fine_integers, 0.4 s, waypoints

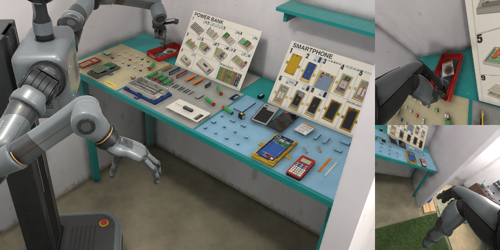R 349 -493 254, 0 0 -100, 100 0 0, 96, tips 17 -13 122, 29 106 123, 6 107 125, -18 107 121. L 477 718 100, -1 -7 -100, -4 -100 7, 0, tips 16 -34 123, 24 -54 124, 6 -45 63, -14 -42 57. Base. Camera 400 -1381 1026, 9 82 -57, 100 -9 2
34927,-49269,25419,22225,22182,-54,9600,1685,-1275,12192,2906,10598,12349,560,10701,12461,-1797,10681,12107,47703,71752,10028,30735,-657,-205,0,1627,-3421,12329,2414,-5409,12378,560,-4505,6297,-1351,-4238,5680,0,0,0

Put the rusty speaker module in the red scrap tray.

34943,-49304,25402,22224,22184,-45,9600,1682,-1267,12195,2905,10593,12351,560,10697,12462,-1797,10676,12109,47061,74562,7855,30807,-506,-105,9,1872,-5152,11733,2327,-3987,11710,560,-4507,6288,-1329,-4162,5755,-1,0,0
